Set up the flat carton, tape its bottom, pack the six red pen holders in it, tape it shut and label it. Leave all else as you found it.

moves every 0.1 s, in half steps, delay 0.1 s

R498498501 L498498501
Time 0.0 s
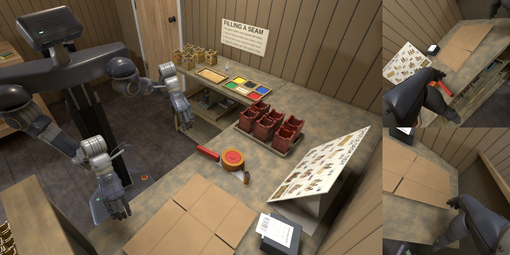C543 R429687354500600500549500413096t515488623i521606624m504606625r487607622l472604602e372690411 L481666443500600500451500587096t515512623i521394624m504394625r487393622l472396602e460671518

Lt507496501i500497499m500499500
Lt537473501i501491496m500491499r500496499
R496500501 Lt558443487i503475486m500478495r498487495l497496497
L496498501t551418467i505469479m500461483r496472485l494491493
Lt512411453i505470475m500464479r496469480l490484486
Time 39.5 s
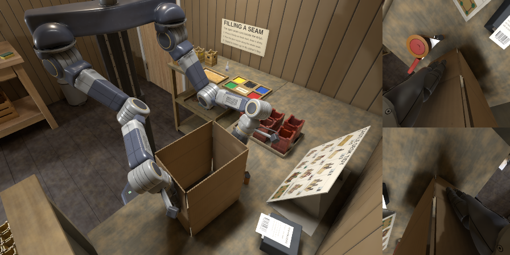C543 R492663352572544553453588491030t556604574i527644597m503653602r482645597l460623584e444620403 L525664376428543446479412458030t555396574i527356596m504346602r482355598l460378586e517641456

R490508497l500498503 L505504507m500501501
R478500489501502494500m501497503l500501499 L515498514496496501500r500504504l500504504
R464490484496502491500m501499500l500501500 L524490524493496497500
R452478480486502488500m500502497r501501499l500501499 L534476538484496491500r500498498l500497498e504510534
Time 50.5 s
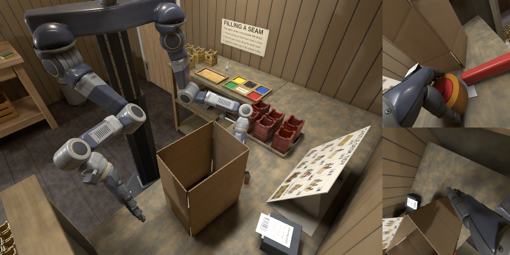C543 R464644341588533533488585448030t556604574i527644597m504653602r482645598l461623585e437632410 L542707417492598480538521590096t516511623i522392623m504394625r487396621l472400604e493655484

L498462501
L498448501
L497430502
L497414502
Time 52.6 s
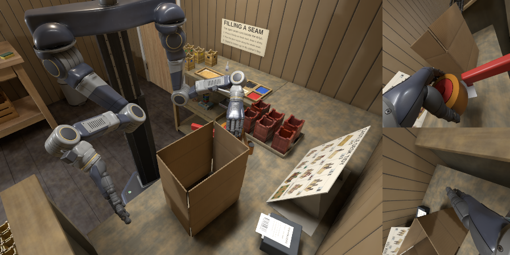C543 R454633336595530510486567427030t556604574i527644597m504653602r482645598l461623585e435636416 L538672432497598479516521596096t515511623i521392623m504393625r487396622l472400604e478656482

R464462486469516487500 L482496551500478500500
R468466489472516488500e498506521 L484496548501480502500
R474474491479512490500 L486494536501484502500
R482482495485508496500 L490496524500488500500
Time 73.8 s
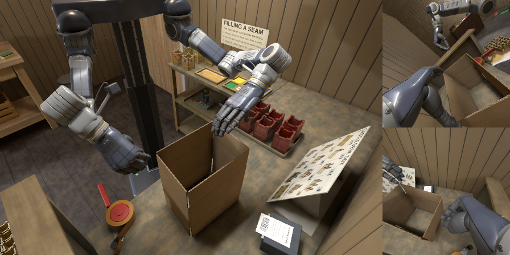C543 R464617348533586540559514421000t515541624i521551626m504549625r488551622l472553610e400616403 L529616376486597479579524556096t515525616i521381616m504381618r487380614l473388596e541608464

hold
R496516505t500503499 L491514501
R503534508 L493534500498500501500
R509556513 L493554500l499497497
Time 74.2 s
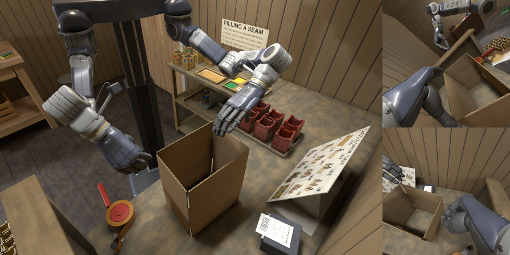C543 R464619349533586540559514421000t515541624i521551626m504549625r488551622l472553610e400618404 L528619376486597479579524556096t515525616i521381616m504381618r487380614l473388596e540610465

R514570517 L490568500497500502500
R519574521t501503499 L482572495497502502500
R523564526500502500500 L477564492
R528542529 L470544485
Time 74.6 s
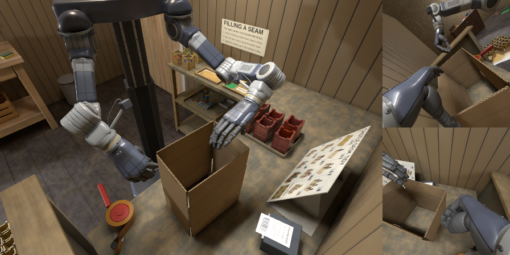C543 R468634352533586540559514421000t514541624i521551626m504549625r488551622l472553610e400627411 L525633375484596477579527555096t515525616i521381616m504381618r487380614l473388596e536619467

R536522531 L465526481
R540510533 L462518478
R542508536i500498499 L465518478502500499500
R543508533 L467518481502500499500
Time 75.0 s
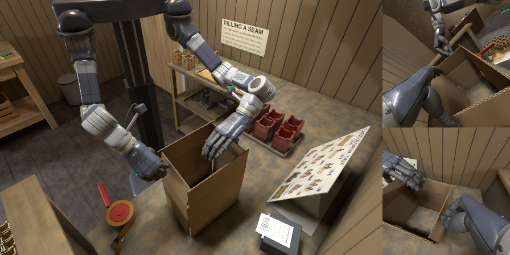C543 R475639358533586539558514420000t514541624i521550625m504549625r488551622l472553610e403631414 L518639370484596478579526555096t515526615i521381616m504381618r487380614l473387596e533620464

R541508530 L470518482502500499500
R532506524 L475516486e493496490
R524504520 L481512491
L488506496498500501500t501498501l499497497
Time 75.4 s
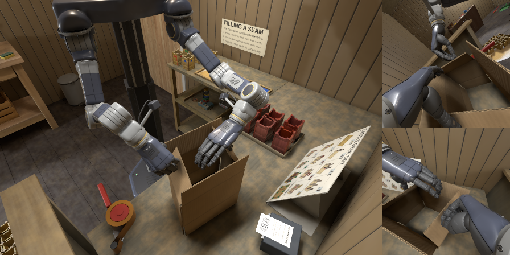C543 R482641363533586539558514420000t514540624i521549625m504549625r488551622l472553610e406632416 L514643367486597479580523556096t515527615i521381616m504381618r487380614l473387596e531619462

R506500508t501503499
Ri501500500 Lt501497501
R503500505
R505502507 L492504499
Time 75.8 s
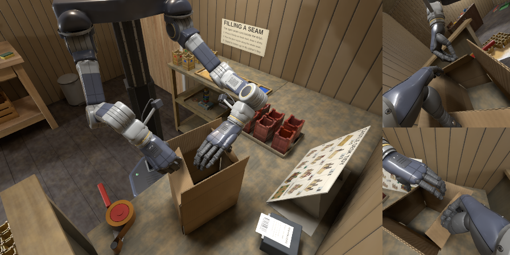C543 R483641364533586539558514420000t514540624i521549625m504549625r488551622l472553610e406632416 L514643366487597479580522556096t514526615i521381616m504381618r487380614l472387596e531619462

R509506509 L489508498500500503500
R514514512 L485516496500500500500
R520528518t500503498 L481528491502500496500t502497501
R525538522i500502501 L479540488505498494500
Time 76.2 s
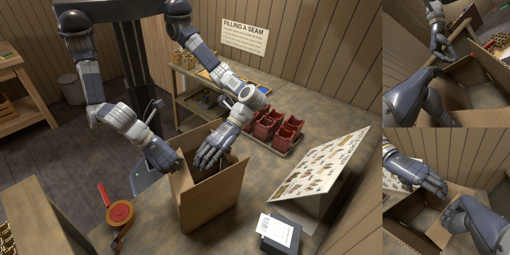C543 R485643365534586539558514420000t514540624i522548624m504549625r488551622l472553610e406633418 L513645365489597480580521556096t514526615i521381616m504381618r487380614l472387596e530619460

R525546519 L480548489509498491500
R523548516t501504499 L484554491510498490500
R515542511t501504499m500501501 L488556494509498489500
R506530505 L490552497508498490500t506499500
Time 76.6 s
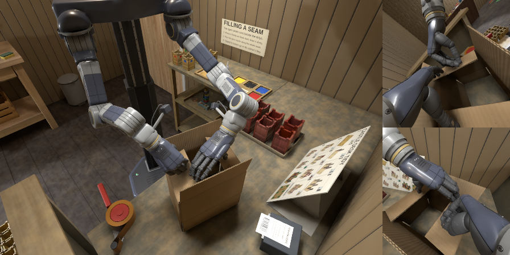C543 R489650369534586539558513420000t514539624i521549625m504547623r488547620l472553610e407636421 L510653363499599487581508558096t511524615i521381616m504381618r487380614l472387596e527617456

R492504496 L492542499507498493500t507499500
R478476486 L496534501507496495500t508500500l498496497
R462446480496500501500t500503499 L500524503t508501500m501500500
R451428483492500503500i500499500 L500516503l498496497
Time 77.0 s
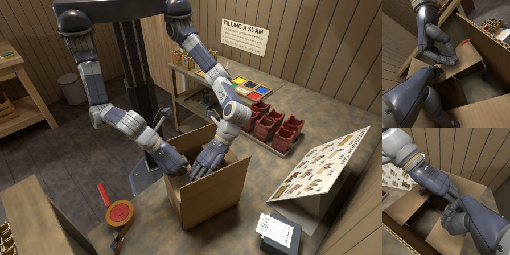C543 R487649367533586539558514420000t514540623i522551625m504549625r488551622l472553610e406635419 L509659362505600492581501558096t514523616i521381616m502380617r487380614l473385594e525617455

R454422500486498505500e482484478 L500512503503498500500l498497498
R459426521479498508500 Lt505501500m503501501
R469438546477498509500t501503500 Lt505502500l498498498
R479454568480498509500i499498499 Ll497497497
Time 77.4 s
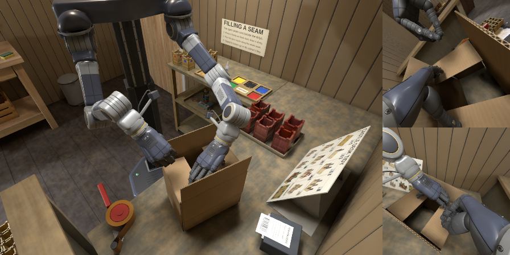C543 R477633368529592527559505419000t514540623i522551626m504549625r488551622l472553610e402634417 L509660362505599491581501558096t516524616i521381616m503380617r487380614l473384593e525618455

R492478583486498508500
R505502591492498503500t501504499 L501508504t503501499m503501500
R517522583497500502500
R525534570 Lt502500499l496497497
